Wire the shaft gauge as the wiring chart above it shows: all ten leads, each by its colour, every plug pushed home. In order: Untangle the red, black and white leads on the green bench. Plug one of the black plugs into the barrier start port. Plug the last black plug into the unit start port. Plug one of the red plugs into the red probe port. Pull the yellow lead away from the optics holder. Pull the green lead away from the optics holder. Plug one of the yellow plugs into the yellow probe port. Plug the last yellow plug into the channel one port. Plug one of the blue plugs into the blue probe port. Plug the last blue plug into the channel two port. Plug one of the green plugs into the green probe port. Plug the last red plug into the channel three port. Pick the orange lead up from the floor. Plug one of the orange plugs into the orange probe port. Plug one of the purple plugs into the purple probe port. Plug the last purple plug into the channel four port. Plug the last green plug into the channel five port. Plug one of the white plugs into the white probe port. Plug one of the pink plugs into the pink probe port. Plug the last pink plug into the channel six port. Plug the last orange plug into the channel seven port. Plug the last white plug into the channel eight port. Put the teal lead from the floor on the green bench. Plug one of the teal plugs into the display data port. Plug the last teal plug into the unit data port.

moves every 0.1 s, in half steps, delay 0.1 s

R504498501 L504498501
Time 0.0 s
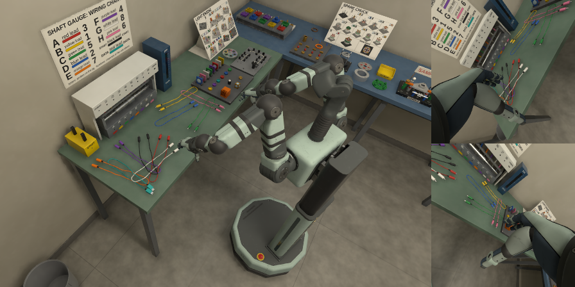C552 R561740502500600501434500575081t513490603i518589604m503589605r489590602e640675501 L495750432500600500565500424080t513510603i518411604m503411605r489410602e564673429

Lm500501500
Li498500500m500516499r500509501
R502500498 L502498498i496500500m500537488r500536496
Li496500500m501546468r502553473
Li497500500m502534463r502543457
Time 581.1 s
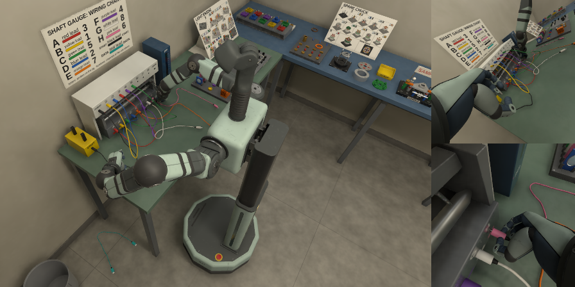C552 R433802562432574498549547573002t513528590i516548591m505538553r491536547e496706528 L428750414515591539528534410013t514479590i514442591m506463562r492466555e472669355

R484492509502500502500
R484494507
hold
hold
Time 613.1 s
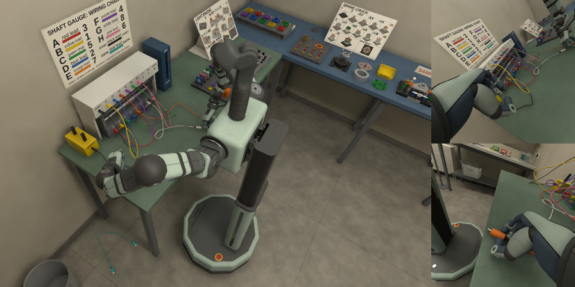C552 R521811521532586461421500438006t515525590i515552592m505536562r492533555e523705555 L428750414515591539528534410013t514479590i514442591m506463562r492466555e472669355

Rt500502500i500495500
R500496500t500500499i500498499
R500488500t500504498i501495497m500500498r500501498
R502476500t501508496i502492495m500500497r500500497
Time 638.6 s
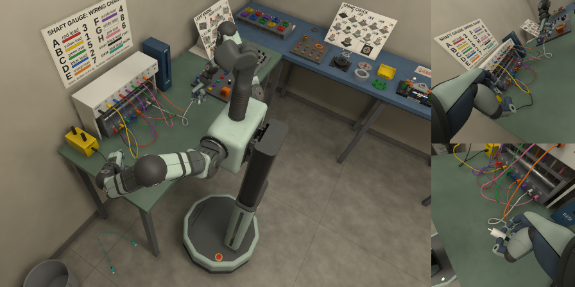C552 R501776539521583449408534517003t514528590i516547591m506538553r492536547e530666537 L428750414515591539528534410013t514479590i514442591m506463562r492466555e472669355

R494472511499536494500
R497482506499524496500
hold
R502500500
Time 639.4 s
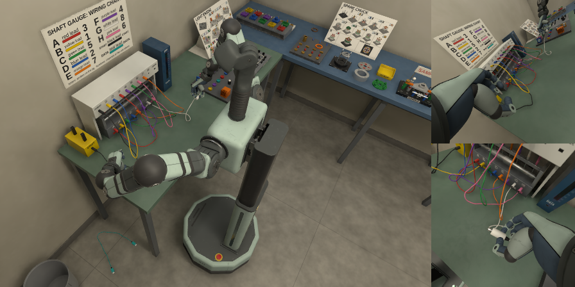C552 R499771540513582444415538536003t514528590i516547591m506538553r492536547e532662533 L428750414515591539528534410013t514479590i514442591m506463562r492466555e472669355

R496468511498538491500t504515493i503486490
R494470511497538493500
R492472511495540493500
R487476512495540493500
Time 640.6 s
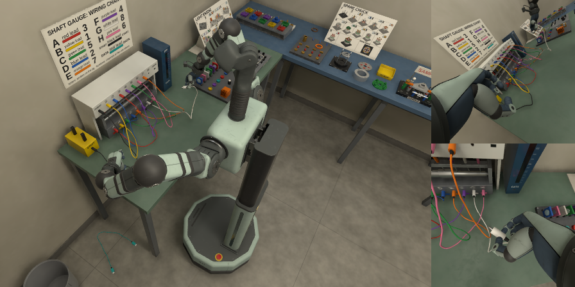C552 R482760546476577441471553580003t516527590i516547591m506538553r492536547e529656521 L428750414515591539528534410013t514479590i514442591m506463562r492466555e472669355

R455492510494540499500e472508486
R455492510494540499500e472508486
R456492508492540498500e476510489
R456494508492540500500
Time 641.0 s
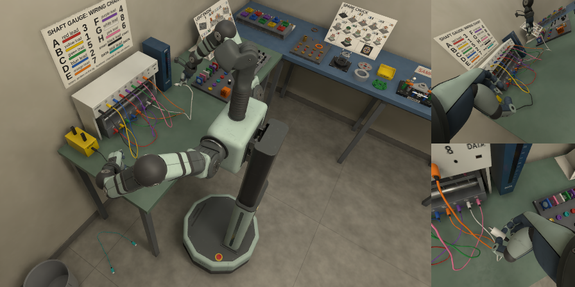C552 R470759548459574447498558582003t516527590i516547591m506538553r492536547e523657517 L428750414515591539528534410013t514479590i514442591m506463562r492466555e472669355

R456492508492538500500
R456492508492538500500
R456492508492540500500
R455494510493540503500
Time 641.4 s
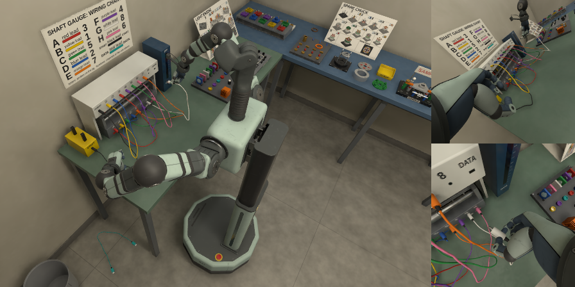C552 R460757550445571456520563575003t516527590i516547591m506538553r492536547e520659516 L428750414515591539528534410013t514479590i514442591m506463562r492466555e472669355

R453494511493536503500
R453494513493530503500
R451496519496520501500
R454498526498512500500
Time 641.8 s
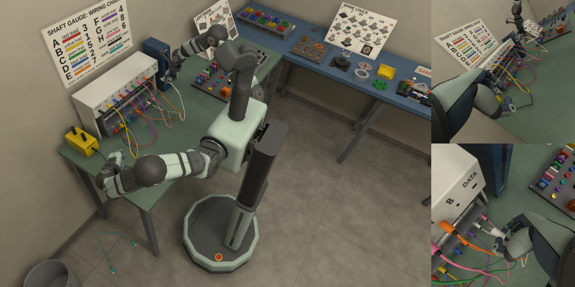C552 R450756552436568466535566566003t516527590i516547591m506538553r492536547e517662517 L428750414515591539528534410013t514479590i514442591m506463562r492466555e472669355

R462498525
R473498521
R486498511
R497498504502500502500t501515493i503486492
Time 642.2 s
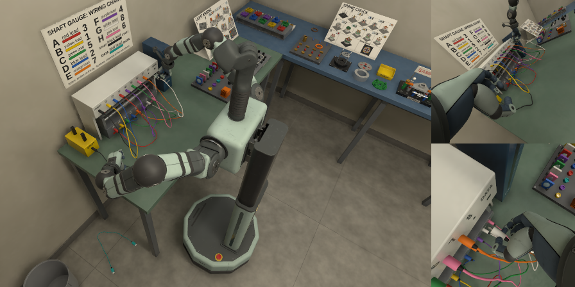C552 R441756557434569468539567564003t516527590i516547591m506538553r492536547e512667520 L428750414515591539528534410013t514479590i514442591m506463562r492466555e472669355

hold
hold
hold
R487502514496494497500
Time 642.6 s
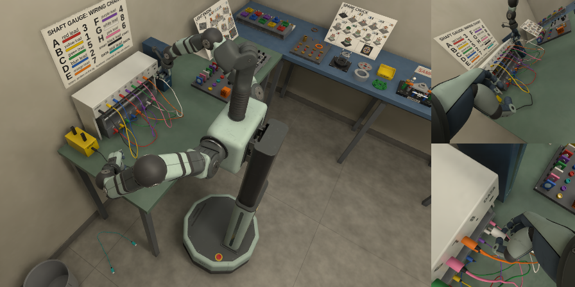C552 R441755557434568469538567564003t515527590i515547591m506538553r492536547e512667520 L428750414515591539528534410013t514479590i514442591m506463562r492466555e472669355

R473504523495490495500
R475504522
R485502513
R493498505
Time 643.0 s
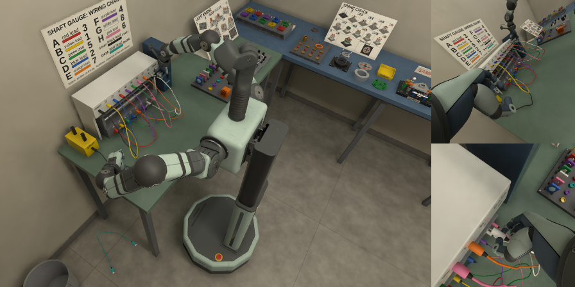C552 R436756560437569464537567564003t515527590i515547591m506538553r492536547e509672523 L428750414515591539528534410013t514479590i514442591m506463562r492466555e472669355

R498496502
R500496502
hold
hold
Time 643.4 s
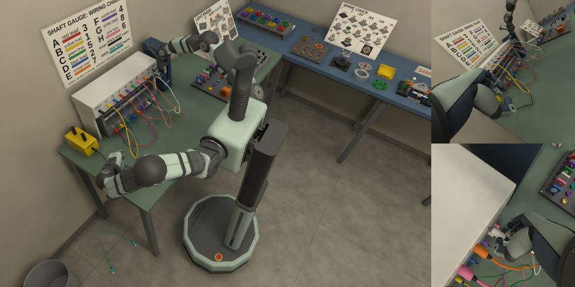C552 R435756561437569465537567564003t515527590i515547591m506538553r492536547e509673524 L428750414515591539528534410013t514479590i514442591m506463562r492466555e472669355

hold
hold
hold
R495498503t502517491i503484489
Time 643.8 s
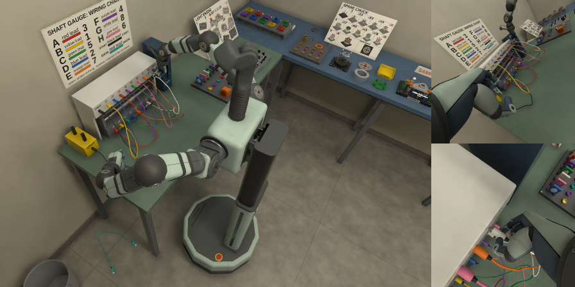C552 R435756561437569465537567564003t514527590i515547591m506538553r492536547e509673524 L428750414515591539528534410013t514479590i514442591m506463562r492466555e472669355

R491498504
R489496506i504484489
R486494508
R484494507
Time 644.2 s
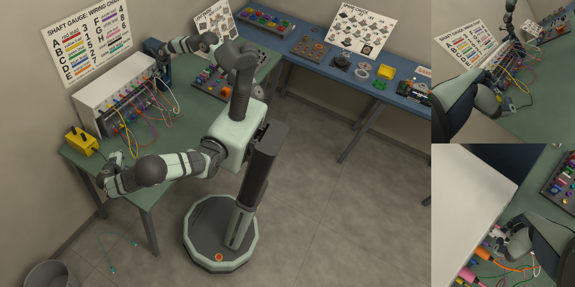C552 R434756562437569464538567564002t513528590i515548591m506538553r492536547e508675524 L429750414515591539528534410013t514479590i514442591m506463562r492466555e472669355

R484494507
hold
R489496504
hold
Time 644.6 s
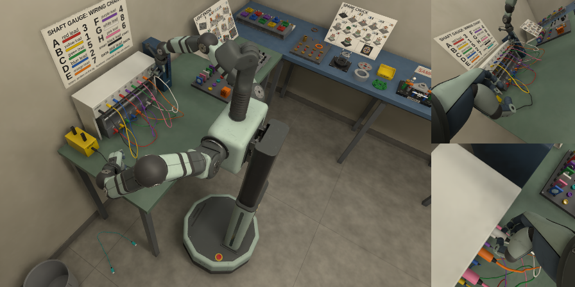C552 R432756562437569464538567564002t513528590i515548591m506538553r492536547e507676525 L428750414515591539528534410013t514479590i514442591m506463562r492466555e472669355

hold
R493496503
R496498501
R498498502
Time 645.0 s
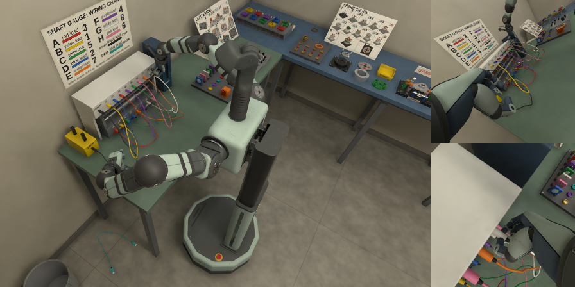C552 R432756562437569465538567564002t513528590i515548591m506538553r492536547e507676525 L428750414515591539528534410013t514479590i514442591m506463562r492466555e472669355

R500500502
R500500502
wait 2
Rt502509496i502491495
Rt500501500i500499500
Rt500499500i499500500
Ri499500500
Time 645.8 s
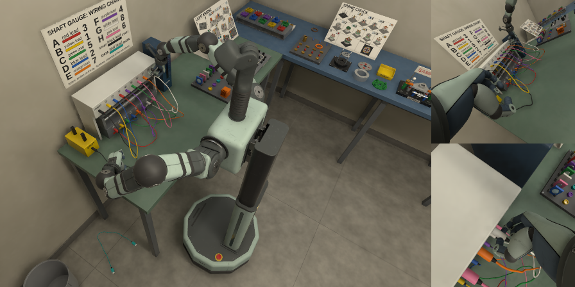C552 R432756562437569465537567564004t513526590i515549592m506538553r492536547e508675525 L428750414515591539528534410013t514479590i514442591m506463562r492466555e472669355

Rt500499499i500500499
Ri500501499
Rt500495500i499505499
Rt500492501i499510499m500499504r500499504
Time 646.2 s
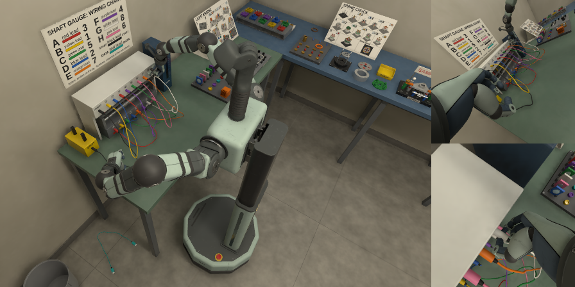C552 R432756562437569465537567564006t513525589i515550592m506538553r492536547e508675525 L428750414515591539528534410013t514479590i514442591m506463562r492466555e472669355

Rt501494501i499508500m500500505r500498505
Rt501499501i500504501m500500505r500498506
Rt501502500m500500505r500499504
Ri500499500m500499504r500500503
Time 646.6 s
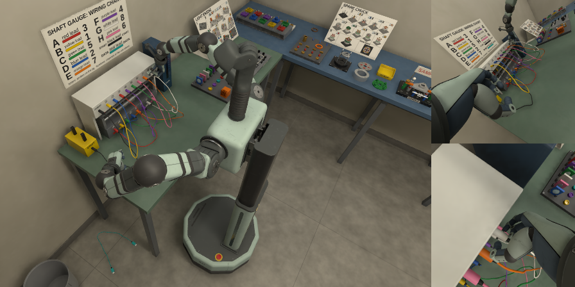C552 R432756562437569465537567564017t514519591i514559591m506538557r492534552e508675525 L428750414515591539528534410013t514479590i514442591m506463562r492466555e472669355

Rm500499503
hold
Rm500500501
R506496501
R511490504
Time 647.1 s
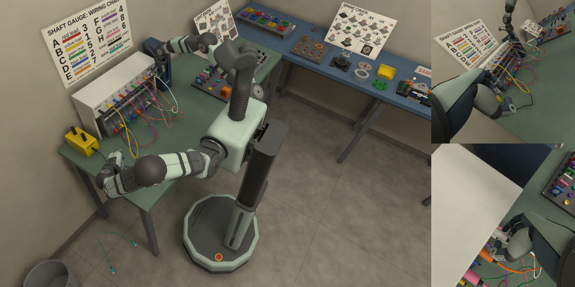C552 R432756562437569465537567564014t514521590i514558591m506537562r492534555e508675525 L428750414515591539528534410013t514479590i514442591m506463562r492466555e472669355

R522482504
R535478501
R547476491500498500500
R557478479502496498500
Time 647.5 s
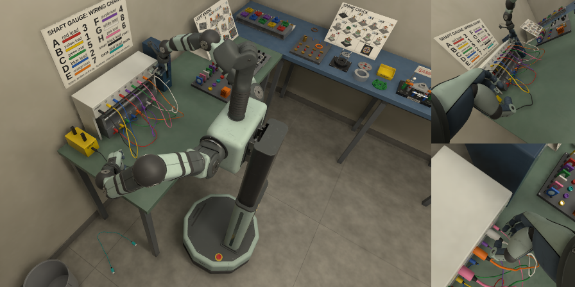C552 R437752563437569465537567564014t514521590i514558591m506537562r492534555e510672524 L428750414515591539528534410013t514479590i514442591m506463562r492466555e472669355

R560482473505490497500
R556488476507482495500e516468471
R550494483509472494500e508478471
R549498489512466492500
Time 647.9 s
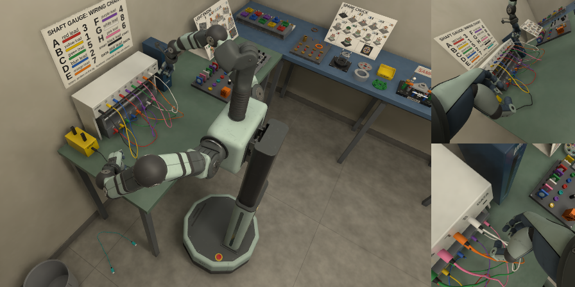C552 R448749558442572462532563570014t514521590i514558591m506537562r492534555e516663519 L428750414515591539528534410013t514479590i514442591m506463562r492466555e472669355

R547498491514464492500
R547498491515464495500
R547498491515464495500
R549496491515464495500
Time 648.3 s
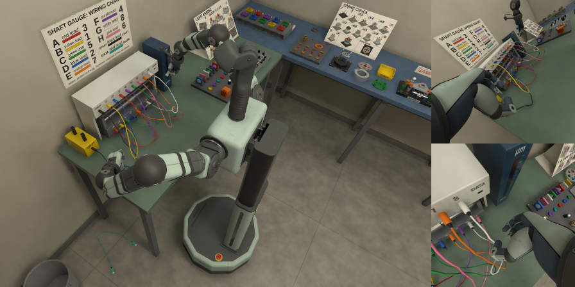C552 R459750555458579456513553584014t514521590i514558591m506537562r492534555e519658512 L428750414515591539528534410013t514479590i514442591m506463562r492466555e472669355

R547496491515464497500
R547498491516464499500
R547500489516464499500
R547500489516464499500
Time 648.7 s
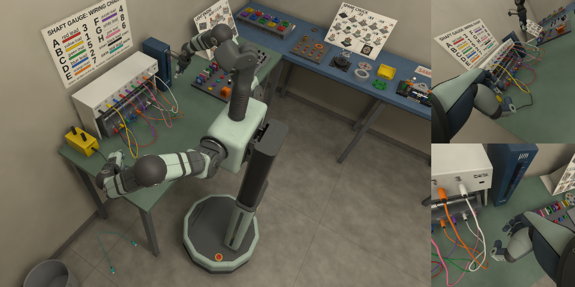C552 R469750553470585457491542590014t514521590i514558591m506537562r492534555e521655507 L428750414515591539528534410013t514479590i514442591m506463562r492466555e472669355

R549498491516464501500
R547498489516464503500
R549498489516464503500
R549498489516462503500
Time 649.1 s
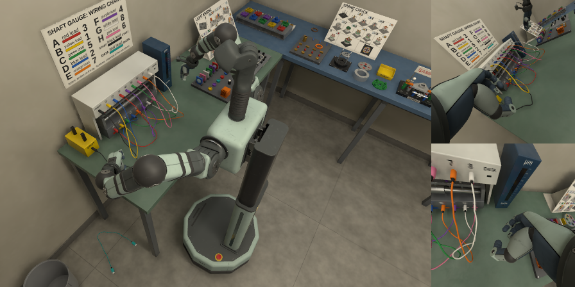C552 R477750551479589460470533589014t514521590i514558591m506537562r492534555e524652505 L428750414515591539528534410013t514479590i514442591m506463562r492466555e472669355

R547498491513462505500
R547500491513464507500
R542500492513464507500
R534500492515464509500
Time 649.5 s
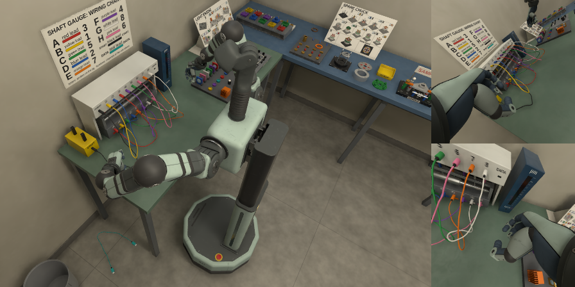C552 R488750549486593466443521580014t514521590i514558591m506537562r492534555e532649506 L428750414515591539528534410013t514479590i514442591m506463562r492466555e472669355

R524498494515464509500
R517498497512464511500
R511500498512464511500e511504529
R511500498512462511500e499508526
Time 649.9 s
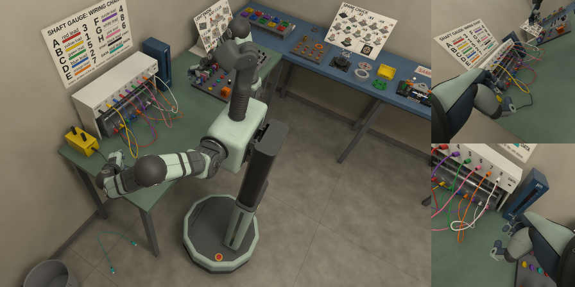C552 R491750549487595471425510566014t514521590i514558591m506537562r492534555e537648511 L428750414515591539528534410013t514479590i514442591m506463562r492466555e472669355

R511500498510462512500e504510531
R513500498508464514500e505512538
R513500498508464514500e505514538
R513500498509464514500e512514541
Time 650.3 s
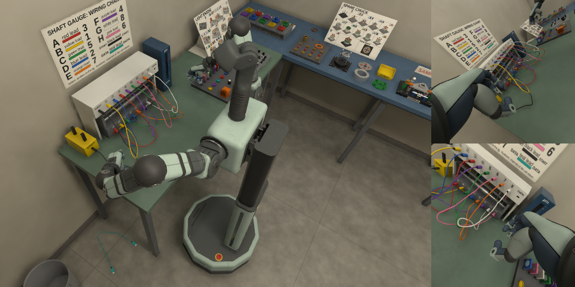C552 R493750548486596474410499544014t514521590i514558591m506537562r492534555e538650517 L428750414515591539528534410013t514479590i514442591m506463562r492466555e472669355

R513500498507464516500
R513498498505464515500
R513500498505464515500
R512500500505464515500
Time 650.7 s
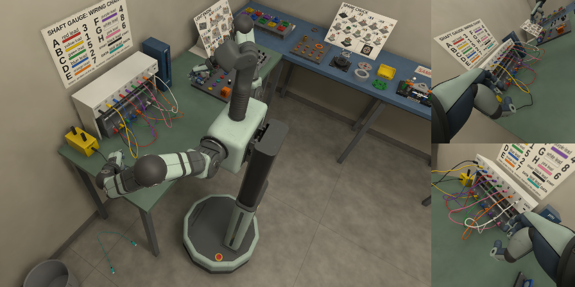C552 R494750548482595475403487519014t514521590i514558591m506537562r492534555e542653526 L428750414515591539528534410013t514479590i514442591m506463562r492466555e472669355

R512500500503464517500
R511500498501462516500
R511500498501464516500
R511500498499464516500
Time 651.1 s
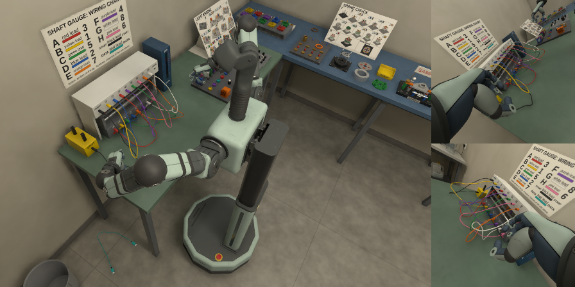C552 R496750548478593471404474490014t514521590i514558591m506537562r492534555e548659537 L428750414515591539528534410013t514479590i514442591m506463562r492466555e472669355

R510500500499468514500
R508500500500476510500
R506498499498484508500
hold
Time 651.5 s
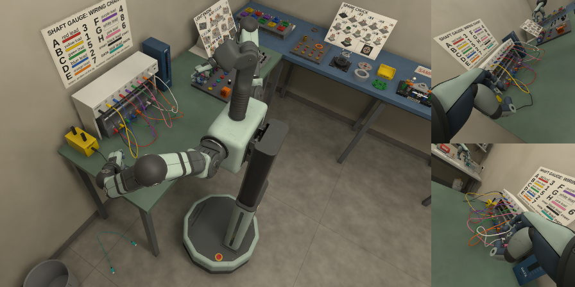C552 R498750548476591466410466473014t514521590i514558591m506537562r492534555e551664543 L428750414515591539528534410013t514479590i514442591m506463562r492466555e472669355

hold
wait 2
R502500498
R501500496
hold
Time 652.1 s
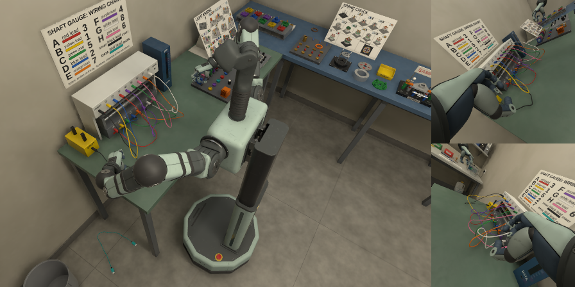C552 R498750547476591465410466472014t514521590i514558591m506537562r492534555e551665544 L428750414515591539528534410013t514479590i514442591m506463562r492466555e472669355

hold
hold
B499502498
B497507494
B494514487
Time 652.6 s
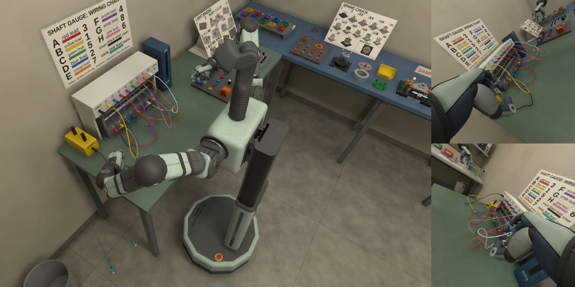C552 R498750547476591465410466472014t514521590i514558591m506537562r492534555e551665543 L428750414515591539528534410013t514479590i514442591m506463562r492466555e472669355

B491522479
B488530472
B486538465
B483545459
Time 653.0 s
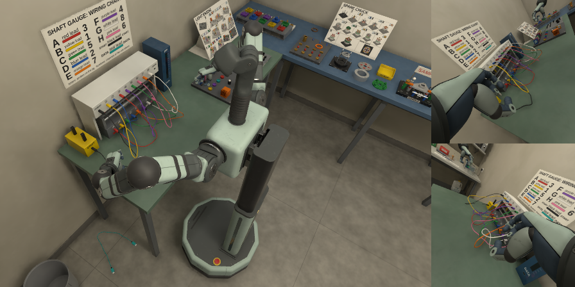C552 R503750542474591467409465477014t514521590i514558591m506537562r492534555e556664534 L427750413517591538523534409013t514479590i514442591m506463562r492466555e467669350

B481551454
B479556449
B478560445
B477564441
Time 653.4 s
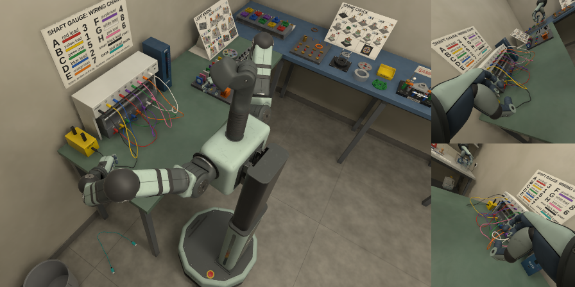C552 R516750522469591471407466491014t514521590i514558591m506537562r492534555e568665504 L421750406522591535509534406013t514479590i514442591m506463562r492466555e449669337

B476567438
B476569437
B475570436
B475570436
